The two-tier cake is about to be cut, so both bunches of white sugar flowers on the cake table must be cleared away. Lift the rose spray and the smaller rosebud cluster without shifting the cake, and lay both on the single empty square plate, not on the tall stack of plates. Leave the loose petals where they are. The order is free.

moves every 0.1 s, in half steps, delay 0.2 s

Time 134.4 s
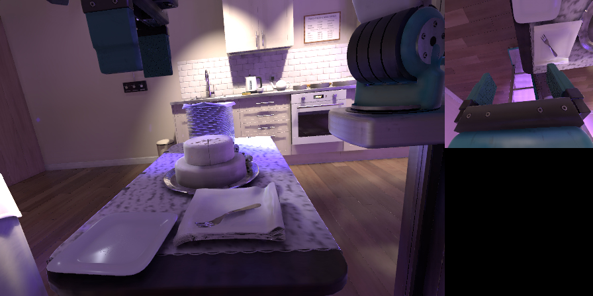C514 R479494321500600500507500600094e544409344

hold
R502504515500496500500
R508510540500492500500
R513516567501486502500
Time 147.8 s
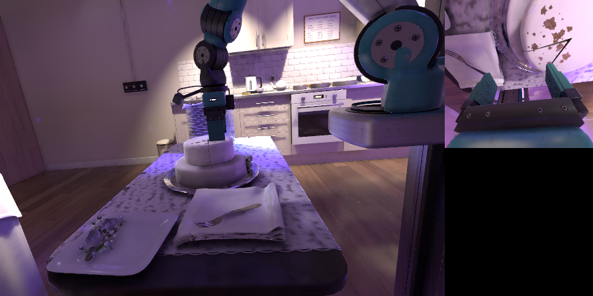C514 R497531404499600500505500600091e535416380

R572518571
R559536560499496498500
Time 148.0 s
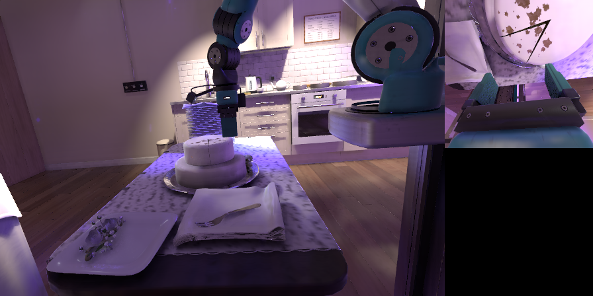C514 R505531412499600500503500600088e539415384

R538548538
R515548517
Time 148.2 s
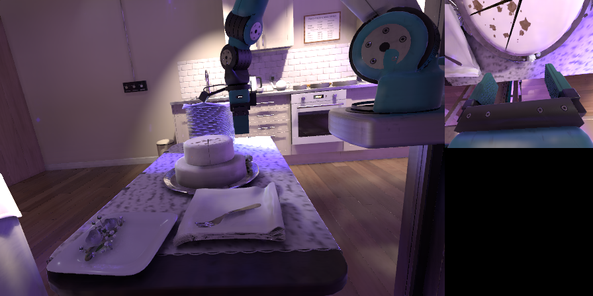C514 R513532419499600500501500600088e542416389

R504532502
R500512500
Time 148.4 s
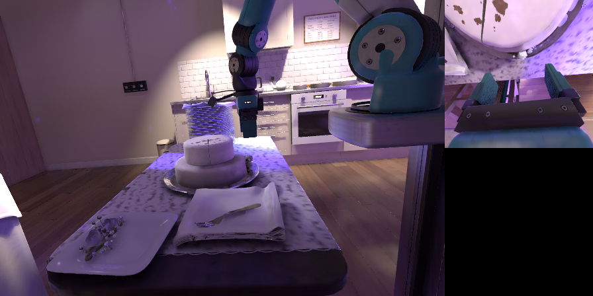C514 R518537424500600499500501600088e542419395

hold
hold
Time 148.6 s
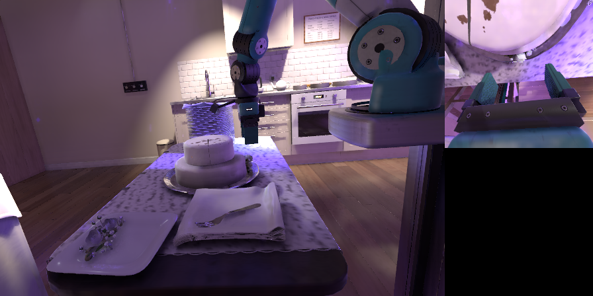C514 R518541425500600499500501600088e540421397

R500500500
hold
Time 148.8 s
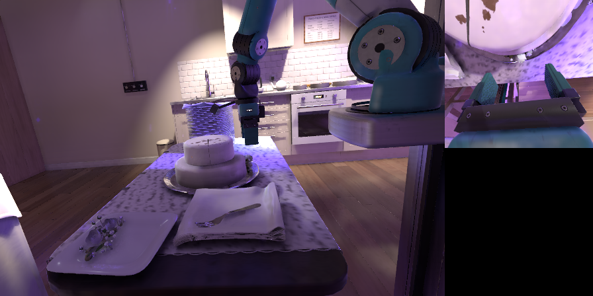C514 R518541424500600499500501600088e540421397

hold
R500518500
R502538499
R501552497
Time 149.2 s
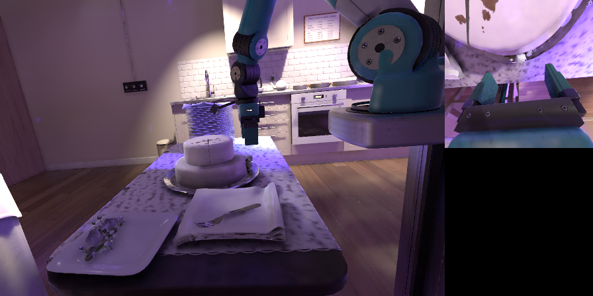C514 R518542425500600500500500600088e539422398

R501552497501500502497
R498548501
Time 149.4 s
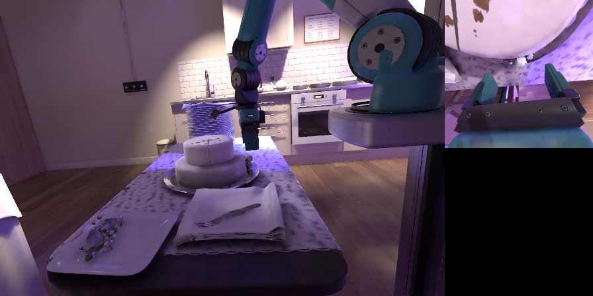C514 R518548424500600499500501600088e537426401

R500540500500500500497
R500530500
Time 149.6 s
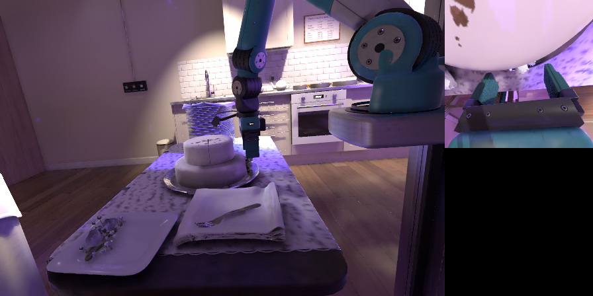C514 R518553424500600500500500600085e534429404

R500522500500500500497
R500512500
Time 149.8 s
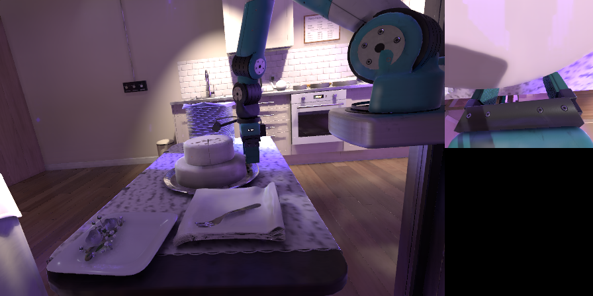C514 R518556424500600499500501600082e534431405

R500508500500500500497
hold
